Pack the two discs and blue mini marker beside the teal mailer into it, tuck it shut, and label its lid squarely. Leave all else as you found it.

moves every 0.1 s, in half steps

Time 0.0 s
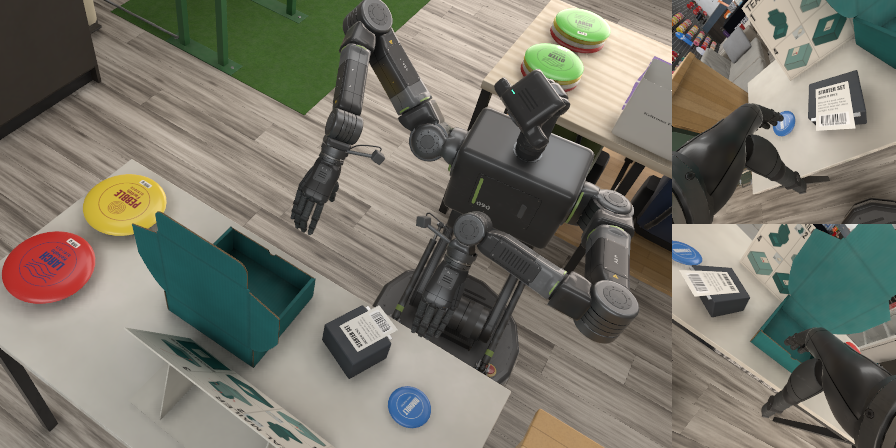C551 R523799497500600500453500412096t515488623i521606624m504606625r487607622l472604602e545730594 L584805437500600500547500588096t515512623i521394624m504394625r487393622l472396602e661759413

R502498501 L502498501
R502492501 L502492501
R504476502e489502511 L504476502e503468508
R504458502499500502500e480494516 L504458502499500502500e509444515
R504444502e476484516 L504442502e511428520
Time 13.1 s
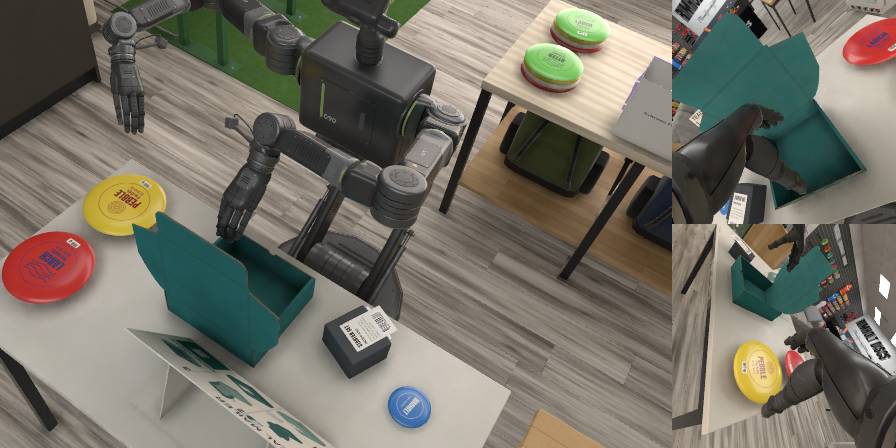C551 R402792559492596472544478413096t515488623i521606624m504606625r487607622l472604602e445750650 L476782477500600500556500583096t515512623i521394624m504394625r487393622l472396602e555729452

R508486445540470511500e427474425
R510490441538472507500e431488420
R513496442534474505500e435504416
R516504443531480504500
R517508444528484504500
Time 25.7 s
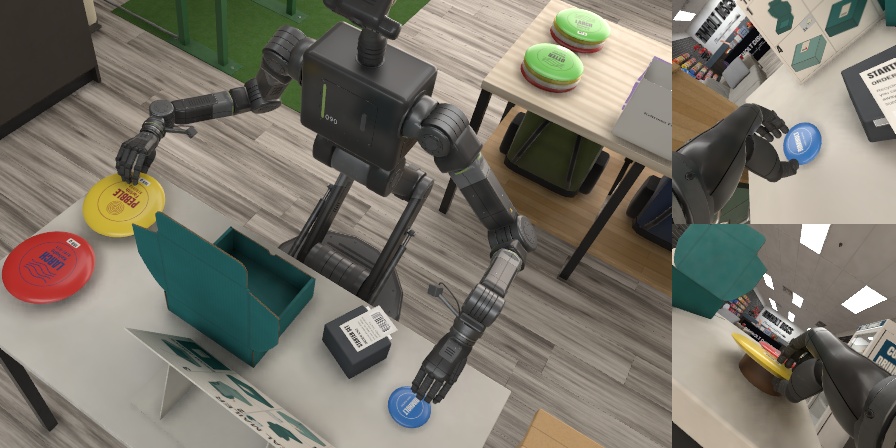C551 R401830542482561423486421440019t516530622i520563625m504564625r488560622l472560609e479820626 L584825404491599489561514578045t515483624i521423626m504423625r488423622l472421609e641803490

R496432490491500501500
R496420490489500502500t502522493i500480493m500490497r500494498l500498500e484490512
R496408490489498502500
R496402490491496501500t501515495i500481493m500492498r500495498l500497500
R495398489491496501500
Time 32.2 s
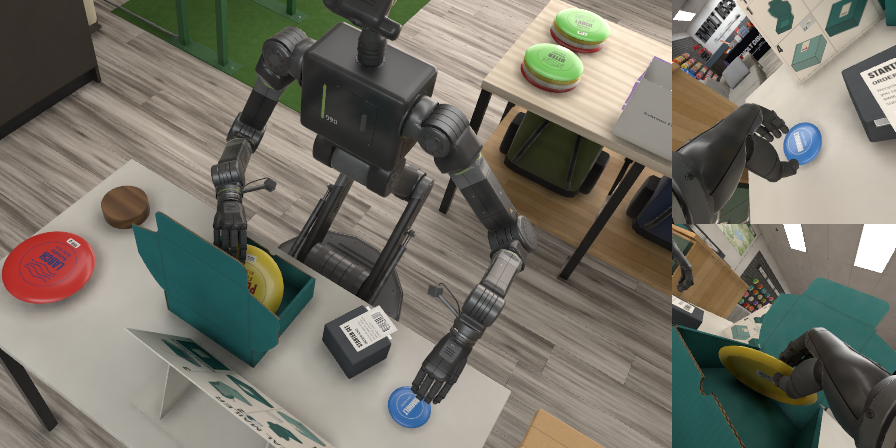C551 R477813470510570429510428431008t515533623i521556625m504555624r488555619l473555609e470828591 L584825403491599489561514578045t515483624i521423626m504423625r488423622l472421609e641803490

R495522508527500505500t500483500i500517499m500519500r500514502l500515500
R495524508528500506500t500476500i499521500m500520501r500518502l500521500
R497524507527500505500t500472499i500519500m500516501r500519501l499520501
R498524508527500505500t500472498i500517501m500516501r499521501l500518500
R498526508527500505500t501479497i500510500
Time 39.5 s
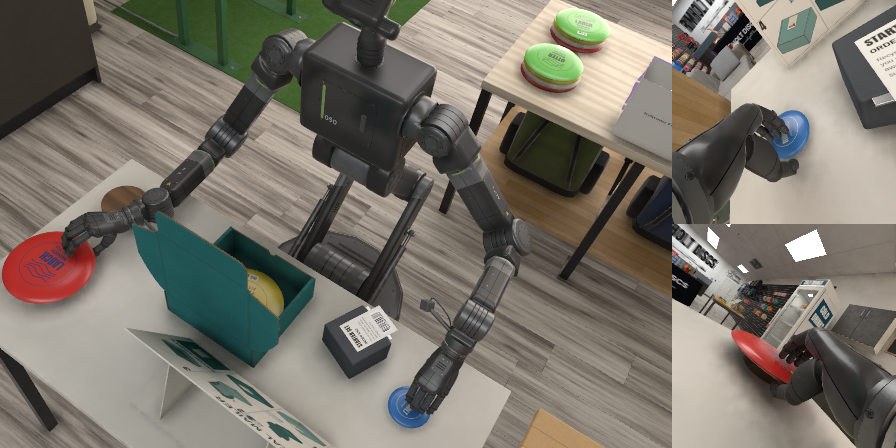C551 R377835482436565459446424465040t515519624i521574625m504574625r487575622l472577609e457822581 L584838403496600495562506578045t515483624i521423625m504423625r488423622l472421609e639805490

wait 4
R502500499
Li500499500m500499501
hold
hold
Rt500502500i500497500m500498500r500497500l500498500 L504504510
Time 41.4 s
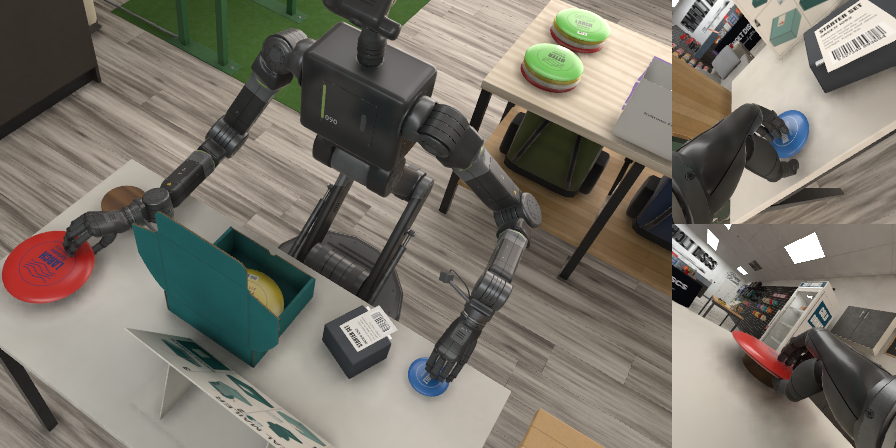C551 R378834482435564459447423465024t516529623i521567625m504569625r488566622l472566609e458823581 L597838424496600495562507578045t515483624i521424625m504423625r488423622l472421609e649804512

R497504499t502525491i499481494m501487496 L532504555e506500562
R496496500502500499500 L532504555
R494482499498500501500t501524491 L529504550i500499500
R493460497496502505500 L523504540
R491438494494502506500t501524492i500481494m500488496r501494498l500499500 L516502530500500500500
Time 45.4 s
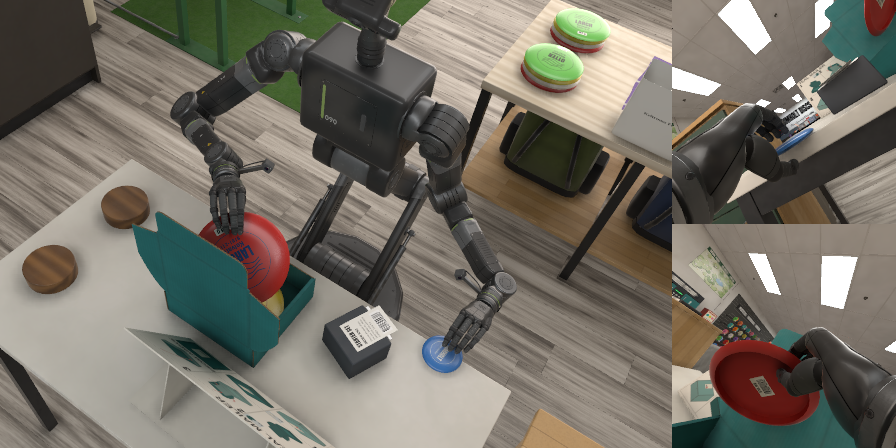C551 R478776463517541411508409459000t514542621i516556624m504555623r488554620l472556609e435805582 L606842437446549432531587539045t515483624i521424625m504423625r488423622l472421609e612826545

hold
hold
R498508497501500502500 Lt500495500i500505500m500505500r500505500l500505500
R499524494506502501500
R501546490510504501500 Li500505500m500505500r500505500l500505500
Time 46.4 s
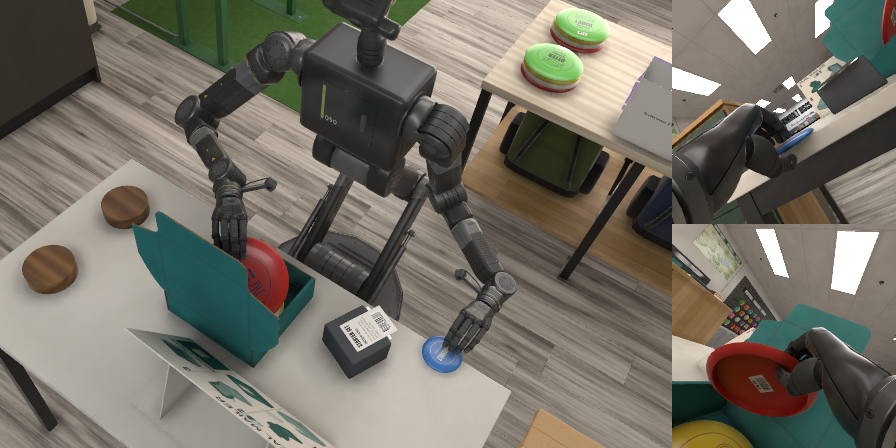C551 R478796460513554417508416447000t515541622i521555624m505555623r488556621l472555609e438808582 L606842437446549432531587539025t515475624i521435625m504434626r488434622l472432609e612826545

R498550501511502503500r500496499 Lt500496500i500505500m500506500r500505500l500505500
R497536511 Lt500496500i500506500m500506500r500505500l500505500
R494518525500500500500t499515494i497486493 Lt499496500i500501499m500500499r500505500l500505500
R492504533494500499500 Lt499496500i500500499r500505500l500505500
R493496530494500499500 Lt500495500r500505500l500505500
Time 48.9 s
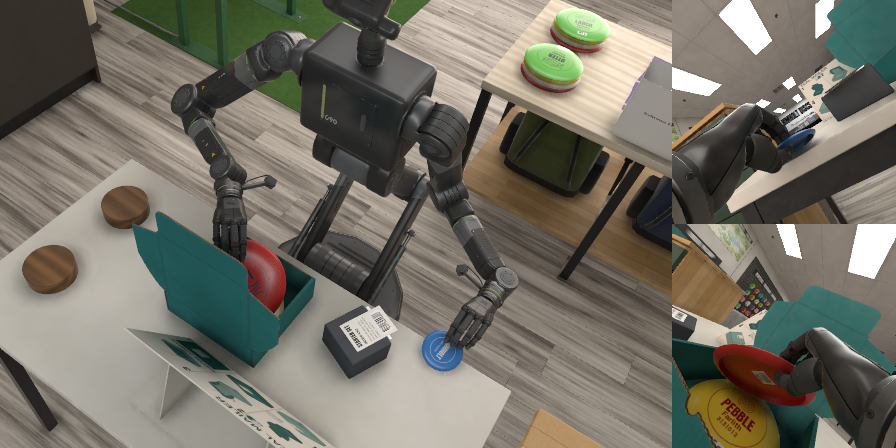C551 R477808469511566426510425434006t515535624i521557625m505556624r487555621l472555609e433803589 L605836437446550432531587539007t516462622i521439625m504440624r488445620l473442609e613826547

R495520508525500503500t500492500i500510500m500509500r500512500l498511500 L476430484507508493500e544482503
R497522507527500505500t500485499i500514499m499516500r499519499l500518500 L463418476512514490500e570474491
R497524507527500505500t501478499i499520499m499516500r500520500l501519501 L452406469515518486500t501478490i500519492m500508496r500502499e593466472
R497526507528500506500t501474498i499518500m499516501l500518501 L445402466515520483500
R496526505527500505500t501473498i500517501m500517501r501515501l501516500 L442406468517522485500
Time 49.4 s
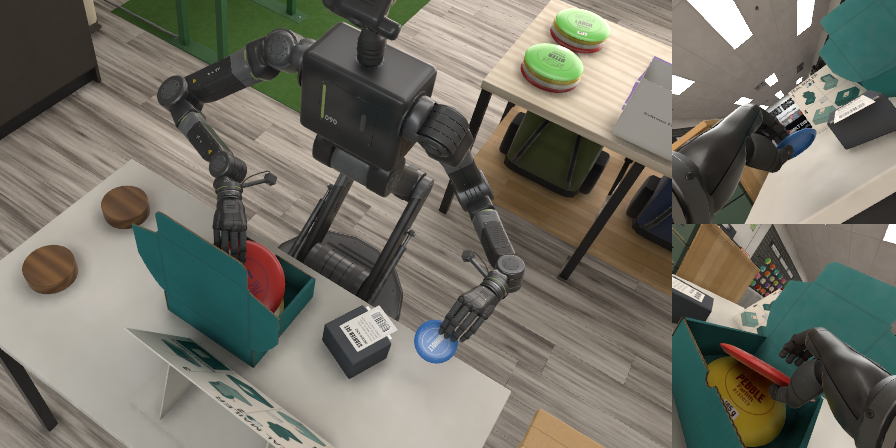C551 R476814472508581443512442419052t516511623i521579625m504576625r487578621l472578610e427794585 L596817432444562444544579543006t516461622i519439625m504440624r488446621l473442609e631819542

R496526505527500505500t500479498m500514501r500512500l501511499 L435414472516524488500
R497528507525500503500t502488498m500508500 L430428478515526490500t500479490i501520492r500501500
R499528506525500503500t501497500l500503499 L420442486515528493500
R498528504524500504500t499509502r500501500 L414460495514532496500
R497528502521500503500t498513503 L406474500512534500500e522470411
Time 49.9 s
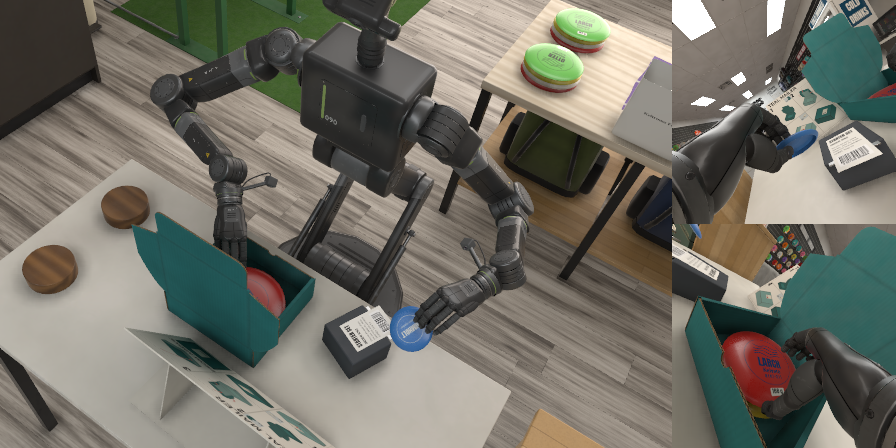C551 R476822474506592461513461409082t516493622i521589626m504589625r487590621l473591609e424789579 L578801429440573467561569540006t516461622i521440625m504440624r488445621l473442609e648807520

R497528502519500504500t499511502 L402484505511536503500
R498526504518500503500 L399490509511536503500
R499522506515498502500e498488482 L398490510511538503500
R498520504513500501500e499490487 L399492509511536503500
R497518502510500501500e500494488 L413492508511532503500
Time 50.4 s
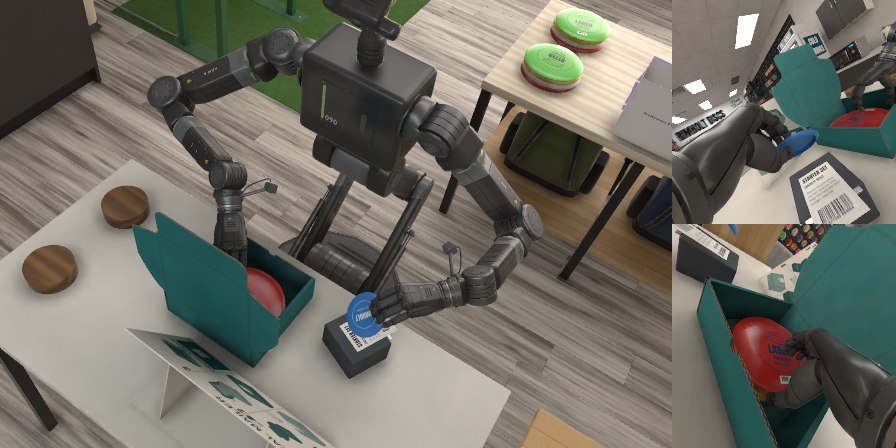C551 R476828475504597475514475404071t515504624i521589626m504589625r487590621l472591608e423786574 L553798432433574495570566526006t516462622i522440625m504441624r488445621l473442609e646802497

R498518504508500502500 L434494508508524502500
R497518507508500502500 L461496506504514502500
R497516511510500501500 L483496503
R500510514508500502500
R498502515
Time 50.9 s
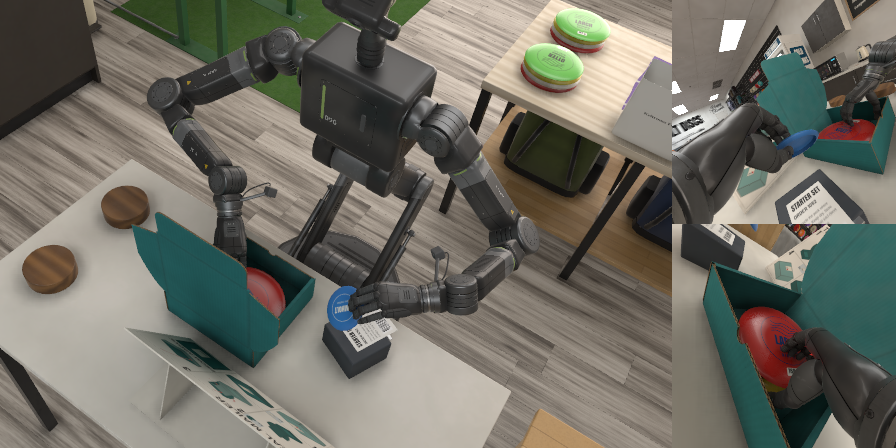C551 R475833477503598483514483403071t515504624i521589626m504589625r487590621l472591608e424786573 L544798433432573506573566520006t516462622i522440625m504441624r488445621l473442609e642802489

R497498514 Lt500479491m501509496
hold
hold
hold
hold
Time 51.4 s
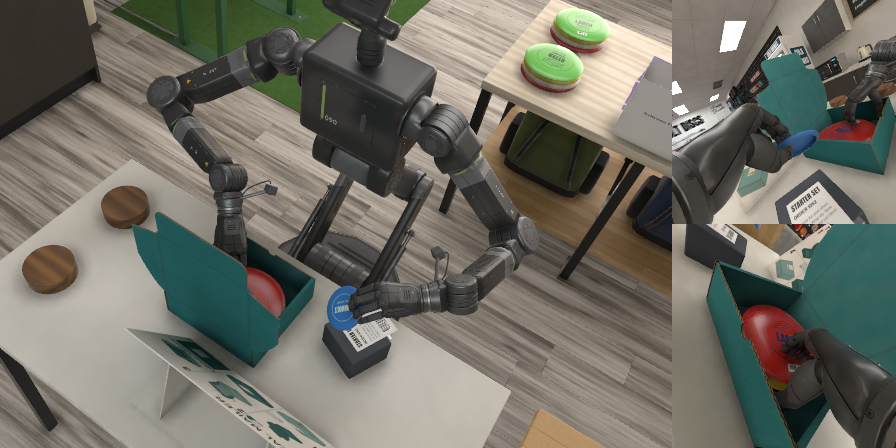C551 R475833479502599483514483403071t515504624i521589626m504589625r487590621l472591608e423786574 L544798433432573505572566520006t516462623i522440625m505441624r488445621l473442609e642802489

hold
R499496503 L499498503
L498496504
hold
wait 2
R498486501497502499500t500506500i500495500m500494500r500494500l500494501
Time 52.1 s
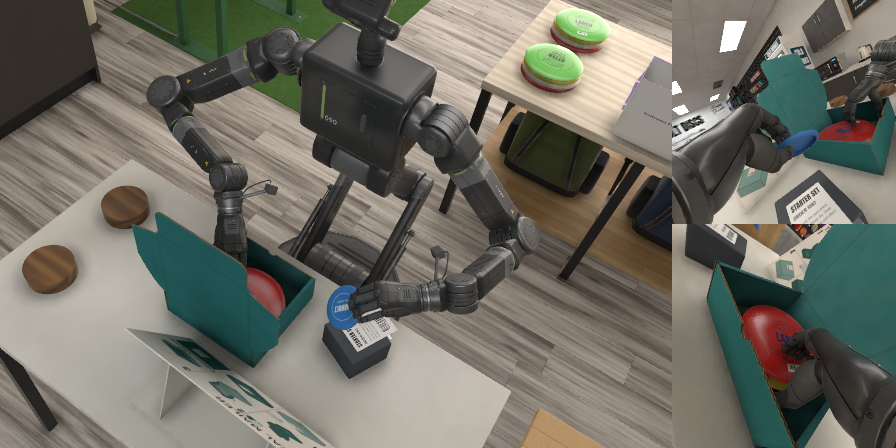C551 R475832479502599483514483403070t515504624i521589626m504589625r487590621l473591609e423786574 L544798434432573505572566520006t516462623i522440625m505441624r488445621l473442609e642802489

R498468501492506498500t500511500i500490500m500489500r500489500l500489501
R496442500485510498500t499512500i500489500m500488500r500488500l500490500
R496422500480514498500t499511500i500488500m500488500r500488500l500494499
R494408499476516499500t500509500i500495500m500495500r500495500l500499499
R491406501476518499500t500502500i500496500m500496500r500496500l500497500e494488509 L497498502
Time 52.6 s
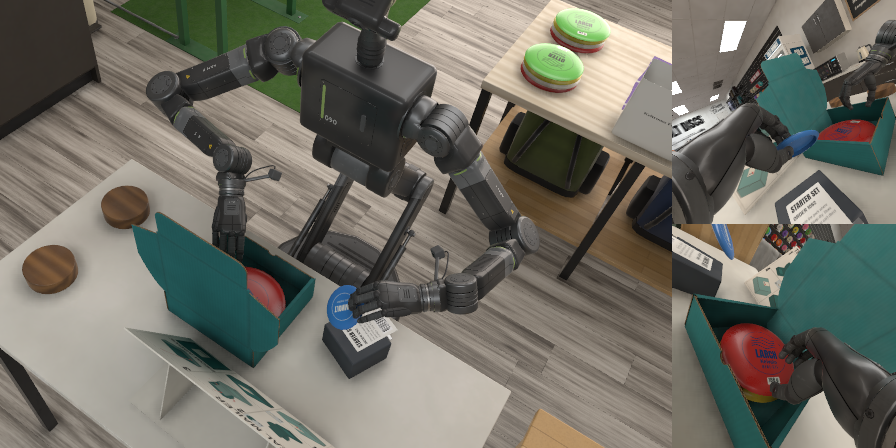C551 R474815478501595468504468405039t515520624i521574626m504574626r487574622l473578609e422785577 L544798434432573505572566520006t516462623i522440625m505441624r488445621l473442609e642802489

R479406501478520502500t500503500l500496500e492482505 L484500508498502501500
R464404503482524504500t500504499i500495499m500497499e489476502 L464500513497504502500
R449406506485528510500t500501500i500499500m500499500l500499500e489472497 L433500525495508503500
R440408507489530512500t500500501l500499500e487468494 L409500531493510507500
R436408507490530514500t500499500m500501500e489464490 L394502538491512508500
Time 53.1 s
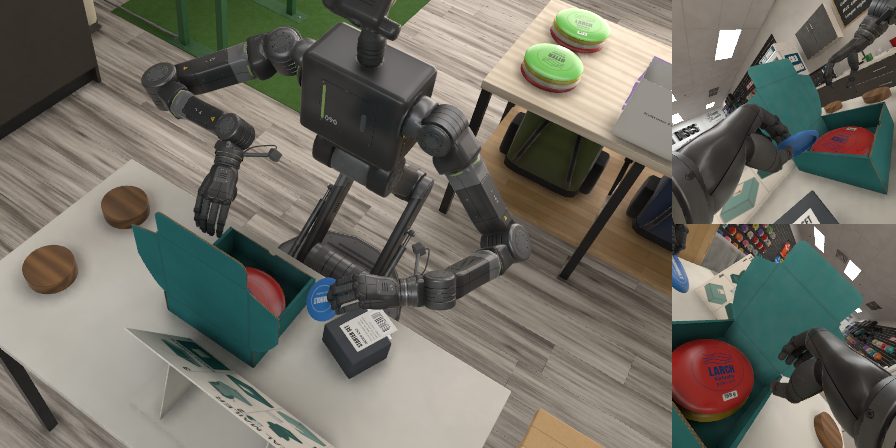C551 R463792479486589457486455412035t515521625i521571626m504571625r487572622l473575609e420779578 L530798439430571506571569513006t516462623i522440625m505441624r488445621l473442609e637804486

R438408506490532514500e489464486 L390502539491512508500
R442408501490530511500e492464476 L389502541490512506500t500480492i498519491m500509495r500501500
R451410493491528508500e497464464 L389502541491512508500
R465412482494524506500e500464448 L391502540491514508500
R476412470496522505500e507462432 L390502539491514508500t501478491r500499500
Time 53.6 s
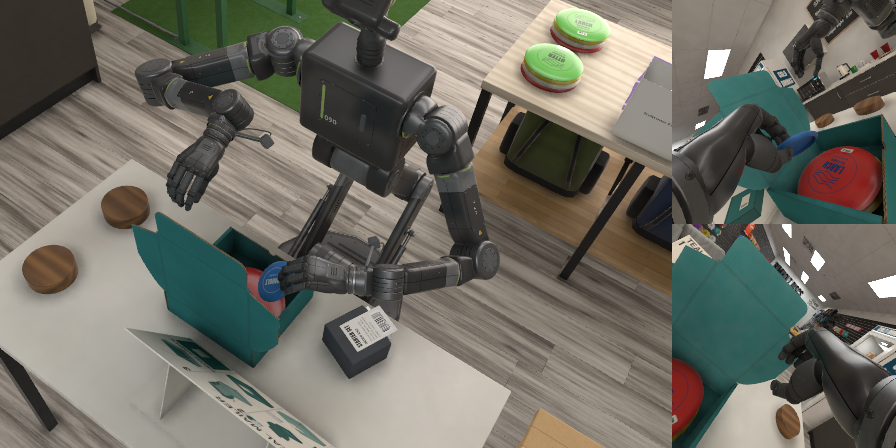C551 R450770477469584456470447420035t515522624i521571626m504572625r487572622l473574609e418770571 L503799450427567510567574500006t515463623i519441624m505442623r488445621l473442609e619812479

R491414456497518499500e514458420 L393504536491512508500t502477490i501519491m500509496r500502500
R503418444500514496500 L402508536493510507500
R515420434500510493500 L424522529493508504500
R525420427502508492500 L444538521496506500500r500499500l500501500
R531420421503508489500 L467552511
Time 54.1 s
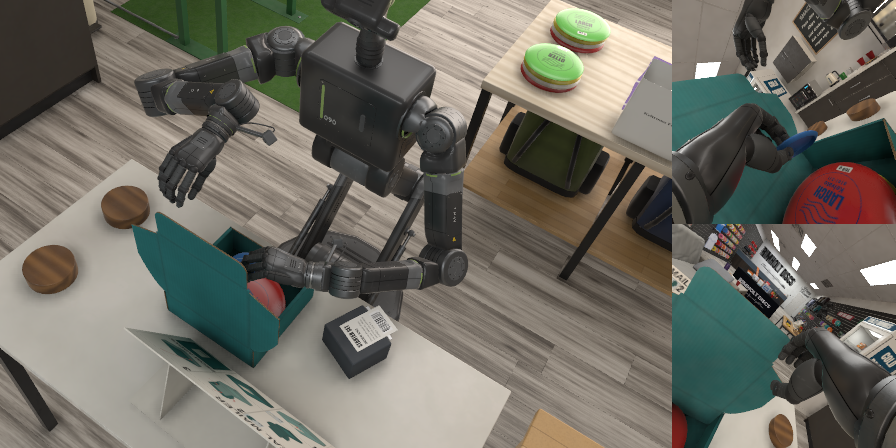C551 R452751462469586460459450424035t515522624i521571626m504572625r487572622l473574609e423759549 L483805457425565512565576491006t515463623i518441624m505442623r487445622l473443609e600817478

R533420420504506488500 L485558507498500497500
R532422423501506487500 L496550505r500502499
R530426427503506489500 L499532503499500498500
R523442443502506492500 L499516503
R516460462501504494500e533462470
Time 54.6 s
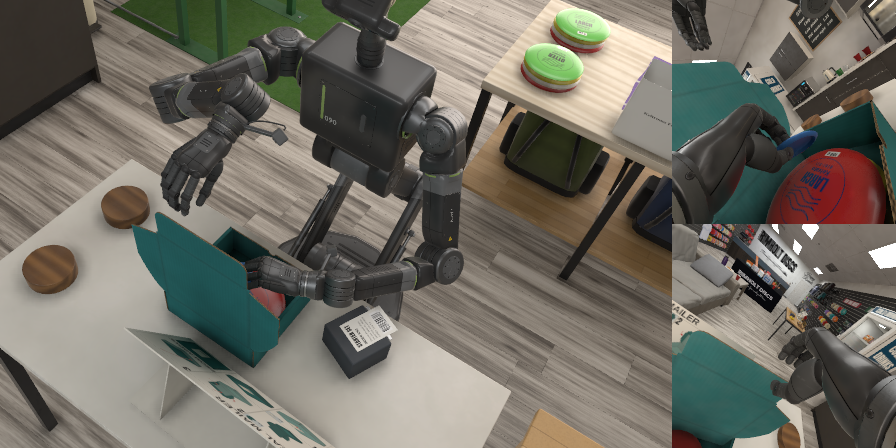C551 R458734444475590465451457424035t515522624i521571626m504572625r487572622l473574609e437745530 L482814458426567511566575490006t515463623i518441624m505442623r487445621l473443609e598820482

R507480481
R500490496497500499500
hold
R498498504
L500498500
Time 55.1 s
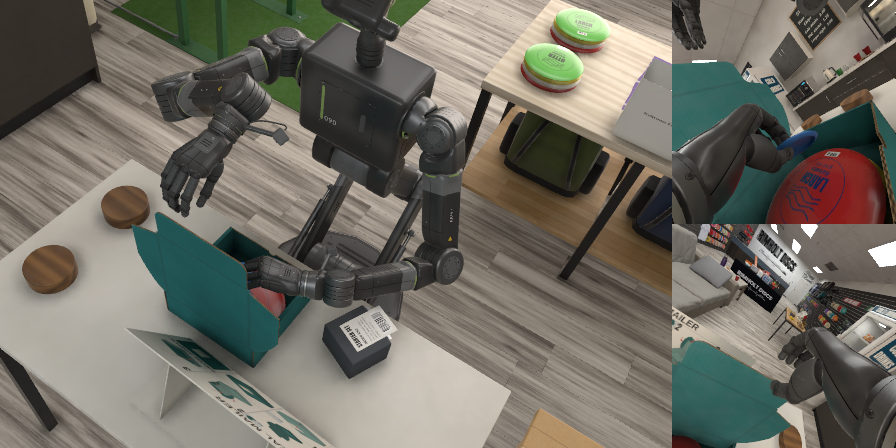C551 R459733442476590464450457425035t515522624i521571626m504572625r487572622l473574609e439743528 L481814458426567511566575490006t515463623i518441624m505442623r487445621l473443609e598820482

hold
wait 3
R500496504
hold
Lt501477490i502520491
R500498504
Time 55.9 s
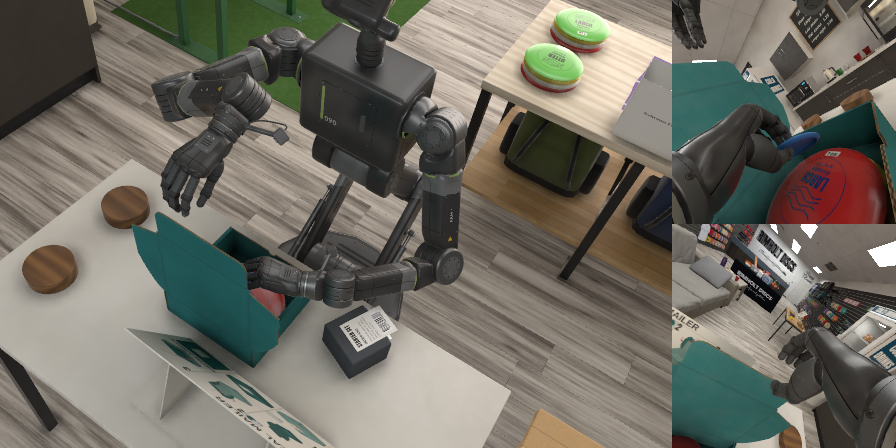C551 R459732442476590464450456425035t515522624i521571626m504572625r487572622l473574609e439743528 L482814457426567511566575490006t514464623i526444624m505442624r487444622l473443609e598820482

Li498516493m500508496
Lt503473489i493505498
R500500500502500499500 L504504502499500494500t502486495i497503499m500504498r500502499
R497506495503500498500 L509512499498500482500t501501500i503502499m501500500r501500500
R493516488507500496500 L513520499497500473500t500503500i504503499m500499500r500499500l500499500
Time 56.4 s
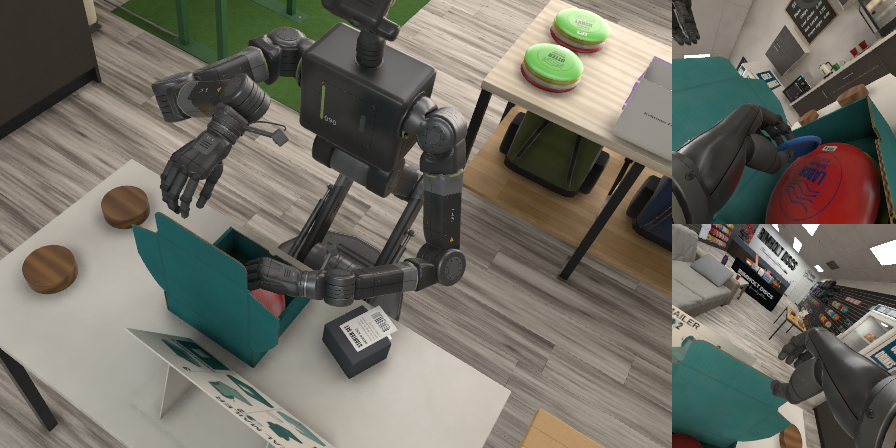C551 R458734442477591465450458424035t515522624i521571626m504572625r487572622l473574609e439743528 L483816457431572511571569490009t513467624i527444624m505441624r487444622l473443609e599819480

R487528480512500493500 L516522499495500470500t500502500i502501499r500498500l500498500
R486536478512500493500 L514522500495500470500t500501500i502499500m500498500r500497500l500497500
R490540485508500495500 L512520500496500472500t500502500i502497500m500497500r500496500l500496500
R496542493 L509518499496500474500t501509500i499489501m500490501r500491500l500489500
R497542499 L507518500496500474500t502514500i498484501m500486501r500487500l500484500
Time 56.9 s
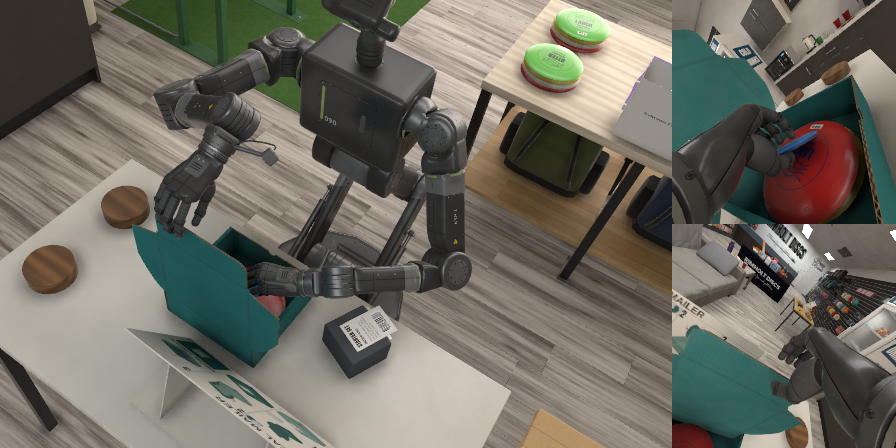C551 R456743438481594472448466422035t515522624i521571626m504572625r487572622l473574609e440747527 L486823456450587507586550487023t514474624i529437624m504434624r487436622l473434609e601813473

R499536503 L507520503497500476500t501515500i494482501m500485501r500484500l500485501
R499524503 L507516503499500479500i495487501r500487500l500489500
R499514503 L508516502498500482500t500504500l500493499
L507514500497500483500i497498500m500498500
L508512502497500483500i498499500
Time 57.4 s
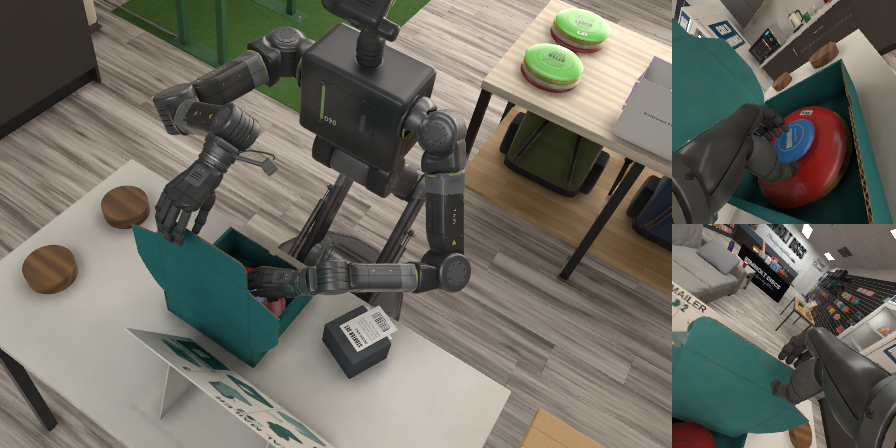C551 R456749438481594472448466422035t515522624i521571626m504572625r487572622l473574609e439751527 L489828456466594505593535486049t514486624i522421625m504421625r487420622l472418609e599811470

L510506501499500487500
L510500501499500491500
hold
hold
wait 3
Rt500504500i500494500m500495500r500495500l500496500 L501486502503502505500t500495500i500505500m500505500r500505500l500507500
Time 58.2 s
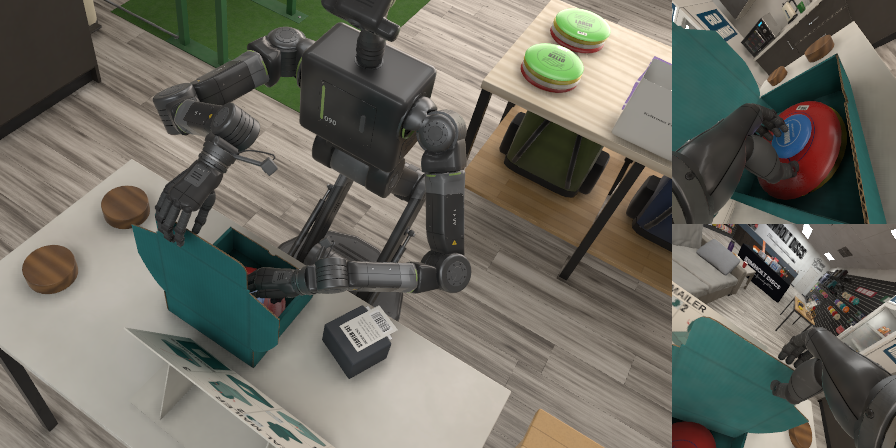C551 R456748438481594472448466422035t515522624i521571626m504572625r487572622l473574609e439751527 L490829456471596505595530486050t515486624i521421625m504421625r487420622l472418609e599809468

L503472501506504510500i500510500m500510500
Rt500504500i500494499m500495500r500495500l500496500 L506450499512508519500t500495500i500505500m500505500r500505500l500506500
Rt500503500i500494499m500495500r500495500l500495500 L508434497519510526500t500496500i500504500m500505500r500505500l500505500
Rt500503500i500495500m500495500r500495500l500495500 L508424497522512531500i500502500r500505500
Rt500503500m500495500r500495500l500495500 L508424497524510530500t500497500
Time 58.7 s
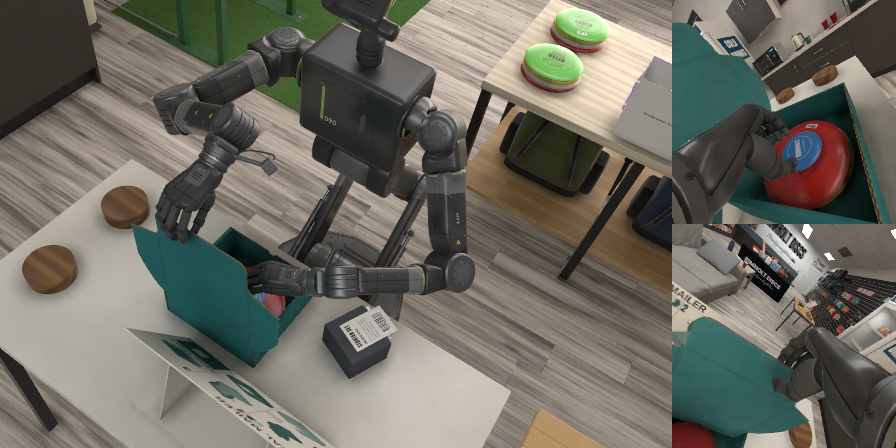C551 R456748438481594472448466422021t515527624i521562625m504564625r487564622l473567609e439751527 L491816456456588518587546485034t515479624i521429625m504430625r487428622l472428609e601809468

Rt500504500i500496500m500495500r500495500l500495500 L510428494521506527500t500501500i500499500m499500500
Rt500504500i500495500m500495500r500495500l500494500 L514434489524500523500t501493499i499504499m500502499
Rt500504500i500495500m500495500r500495500l500494500 L518446484524492516500t500499500i500501500m499500500
Rt500504500i500495500m500495500r500495500l500494500 L522456479526484507500t500496500i500502500m500501500
Rt500504500i500495500m500495500r500495500l500494500 L526464474526478500500t501488497i500506499m500503499
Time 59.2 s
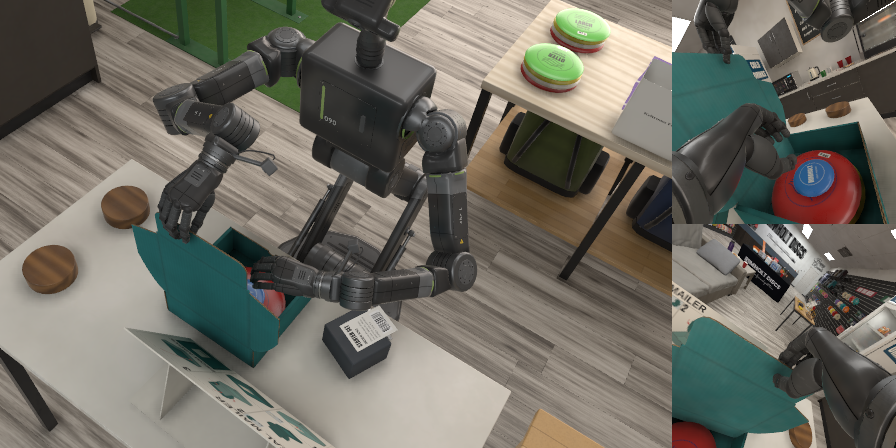C551 R456748438481594472448466422008t515533624i521555625m504556625r487556622l472558610e439751527 L494801452442574533579562498029t515475624i521431625m504431625r487430622l472428609e603809469

R500498504t500504500i500495500m500495500r500495500l500495500 L530468472527474497500t500499500i499500500m501500500
R500502504497500502500t500501500i500497500m500498500r500496500l500499500 L530472469527472495500t500504501i500497501m500498501
R501506506492500505500t501511496i499495497m500498498r500495500l501498499 L531472471527472495500i500496501m500498501
R504508510483500511500t502523491i499490495m500496497l501497499 L530472469527470495500
R507508515475500513500t504530486i499486492m500494496r501494497 L530472469527470495500
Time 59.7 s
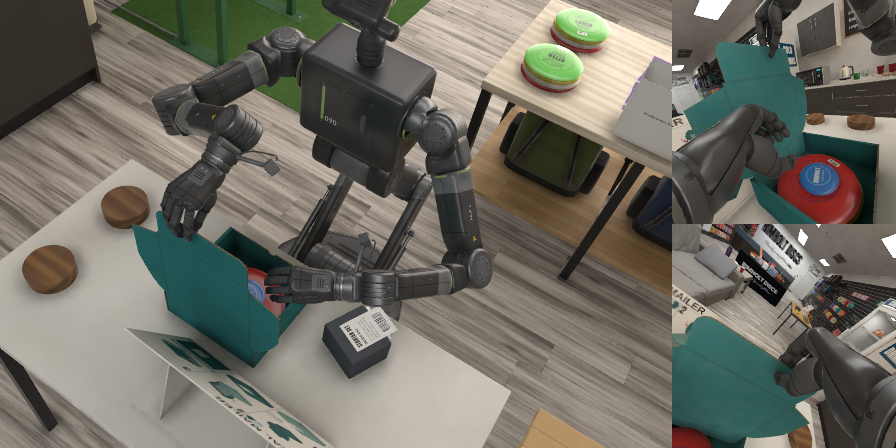C551 R456749438477591467450460424000t515536624i521550624m504551624r487551623l472555610e438753529 L502794444437569536577555531029t515475624i521431625m504431625r487430622l472428609e612806469

R510510520472500515500i499486493r502493496e477526527 L529474470527472495500
R509510522470500516500i500485493m501493497r502492496l501496499 L530474469527472495500
R510512524471502518500r502493497 L530472469527470495500
R510516524471502518500l502495498 L530472469527470495500
R512518523470502516500t503527488 L529472470527470495500
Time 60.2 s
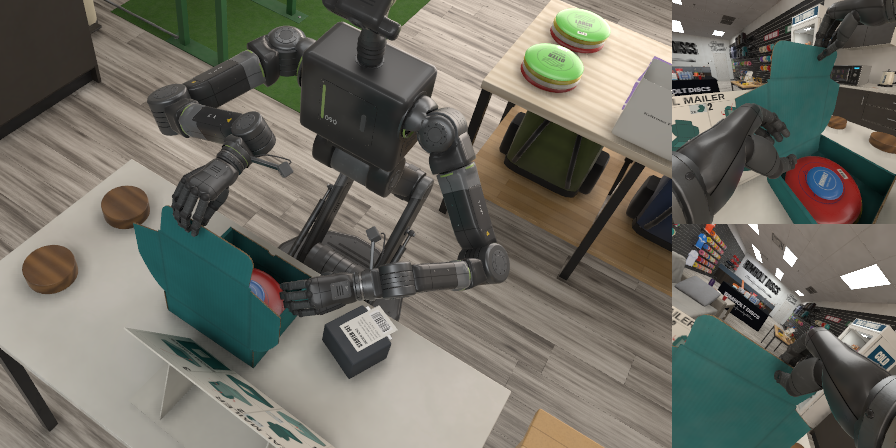C551 R459750442464577447458436435000t516538623i521550625m505551624r488551623l472556610e433759535 L509787436431564535568540561029t515475624i521431625m504431625r487430622l472428609e620801468

R512522523470502516500 L529472470527472495500
R511526521470502516500 L530472469527472495500
R511530521470502516500 L530472469527472495500
R510536520470502516500 L527472469527470495500
R510538520472502515500e497538518 L527472469526470493500
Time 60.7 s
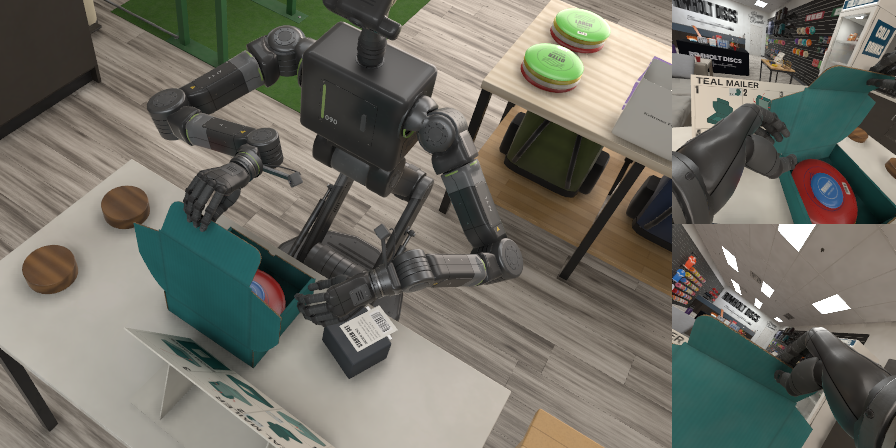C551 R462753447454555430470416454000t516538623i521550625m505551624r488551623l473555609e431768540 L516781428426559532552520583029t515475624i521431625m504431625r487430622l472428609e625795466

R509544518472502515500r501493496l500497499e499538517 L527474469527470495500
R508544516474500514500 L527474471526474496500
R506548513475500516500 L521478477521478496500
R503548508476500515500 L514482484514486496500
R500550504479500511500 L506492494508492497500
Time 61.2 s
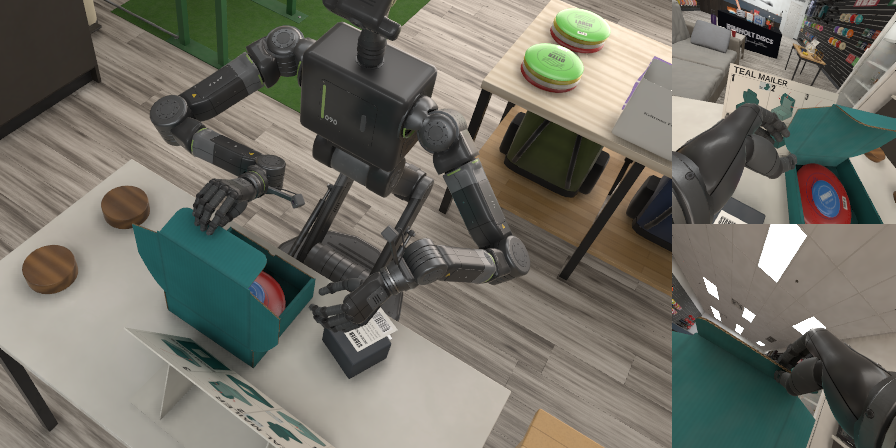C551 R464761451447531421483405474000t516538623i521550625m505551624r488550621l473552608e431777544 L522775421422557527534501594029t515475624i521431625m504431625r487430622l472428609e627790464

R499548503480500510500
R500540500485500510500i498486493r500496498e508522505
R500530500490500506500e506512501
R500522500
Rt501529486i494488494
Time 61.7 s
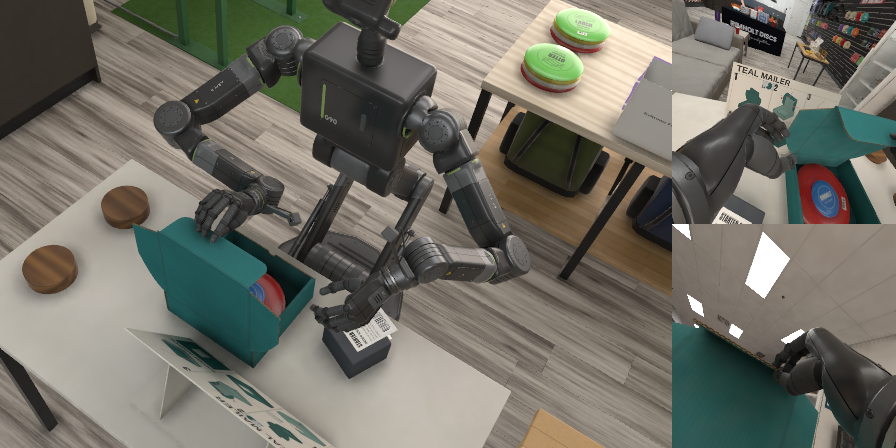C551 R464767451445516418491401487000t517537624i526550624m505551624r487550621l473552608e432782546 L522775421422557527533500594029t515475624i521431625m504431625r487430622l472428609e627789463

hold
hold
Rt503527487i499484493m500491495
R499514498t502514495i500492497m500495498r501497499 L491494494
R503520501t501500500i501499500m500499500r500499500 L480490479499502498500
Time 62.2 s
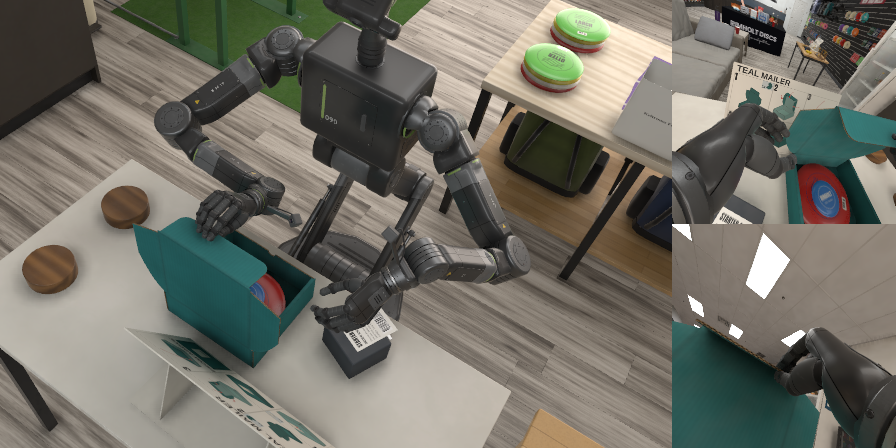C551 R465767451445516418491401487000t515537624i518552625m505553625r487551621l473552608e433782545 L522775421422557527533500594029t515475624i521431625m504431625r487430622l472428609e627789463

R503528501t501499500i502501500m500501500r500501500l500501500 L465482459499504498500
R501536497t500499500i501501500m500501500r500501500l500502500 L451476441500504500500
R497540492t500500499i501500499m500500499r500502499l500503500 L449472438500504500500
R496542490t500499499i500500499m500500499r500502499l500503500 L457476447
R496540490t500495499i500508499m500506498r500509499l499508500 L472484466500502500500
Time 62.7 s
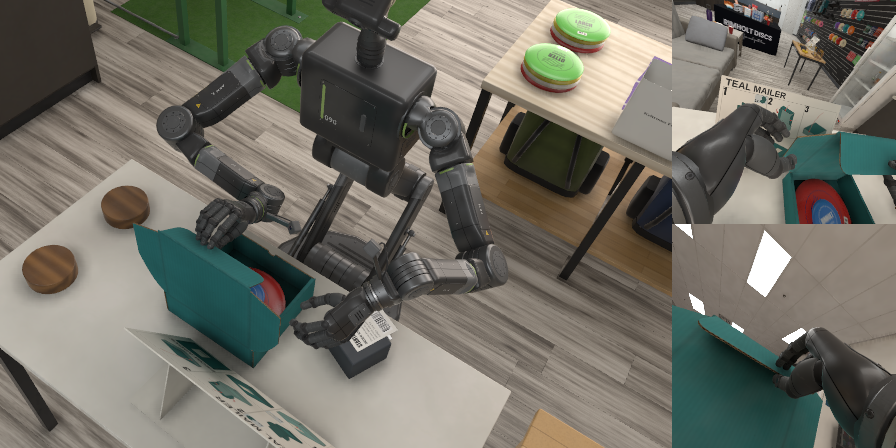C551 R464775450445517418491401486014t515531624i521558626m505562627r487555622l473555608e434785546 L512770408424557530536499593029t515475624i521431625m504431625r487430622l472428609e611787455

R495536489t500490500i500512499m500507497r501512499l499513501e505508497 L489492486
R493532488t500492501i500514499m499510498r501509500
R490530488t500497500i500510498m499506498r501507500l500510500
R496520498 L499496503
R508500516t500501500i500498500m499499499r500502500
